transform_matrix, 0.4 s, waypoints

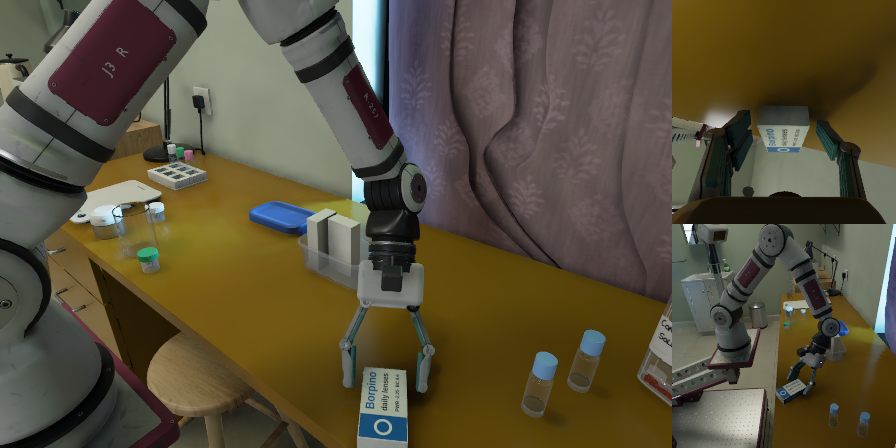R 643 -268 27, -49 -31 -82, 54 -84 -1, 80. Camera 303 -481 455, 67 58 -46, 65 -76 -1
matrix: 0.682 0.545 -0.488 0.643 0.448 -0.839 -0.310 -0.268 -0.578 -0.007 -0.816 0.027; gripper: 0.080

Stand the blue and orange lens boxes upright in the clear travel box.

matrix: 0.681 0.547 -0.488 0.643 0.454 -0.837 -0.305 -0.268 -0.575 -0.013 -0.818 0.027; gripper: 0.050
